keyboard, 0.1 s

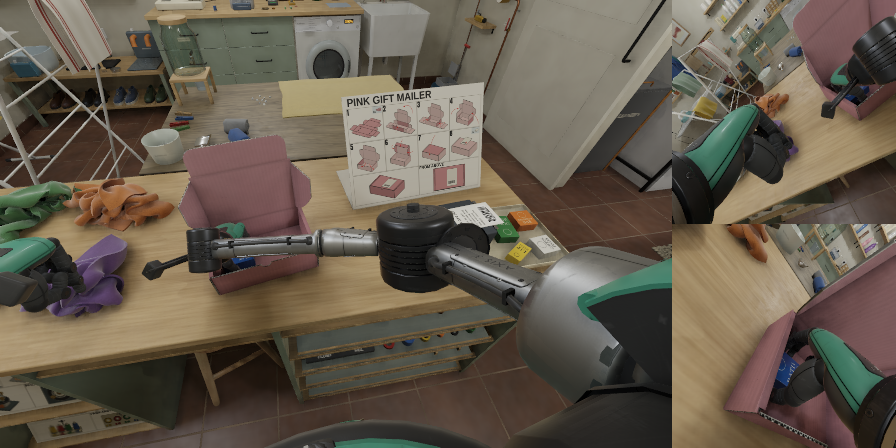R -236 550 399, 13 98 14, -35 -8 93, 60, tips 15 9 125, 24 84 125, 6 84 125, -10 39 64, -22 40 58. L -388 378 219, -2 99 14, 17 14 -98, 0, tips 21 -44 80, 17 -47 124, 6 -44 75, -10 -40 66, -23 -39 60. Base. Head -19 46. Camera 573, 1 73 68, 100 -1 0

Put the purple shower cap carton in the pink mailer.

R> r12 x1 ring 0 1 1
